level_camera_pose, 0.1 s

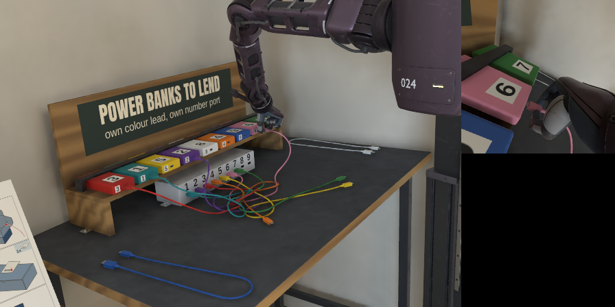R 76 387 1494, -17 96 22, 70 -4 71, 1, tips 14 29 90, 15 47 92, 6 38 53, -9 36 47, -19 35 43. Base. Camera 1322, -2 29 96, 100 9 0
R519597624483596522570496571001t500500500i500500500m500500500r500500500l500500500 B500500500

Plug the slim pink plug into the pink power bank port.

R518597624483596522570496571000t506518490i504484490r500499500l501500499
